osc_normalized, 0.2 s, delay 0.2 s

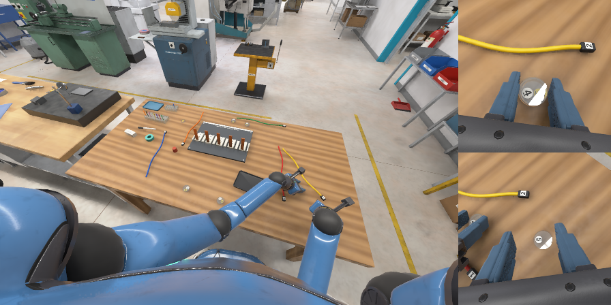R 368 -358 108, 46 -43 -78, -68 -74 0, 52. L 512 -311 23, 28 -70 -66, -93 -37 0, 38. Base. Head 8 52. Camera 105 10 766, 62 8 -78, 14 -99 0

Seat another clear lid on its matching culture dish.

[0.000, 0.000, 0.000, 0.000, 0.000, 0.000, -0.12, 0.000, 0.000, 0.000, 0.000, 0.000, 0.000, -0.12, 0.000, 0.000, 0.000, 0.000, 0.000]
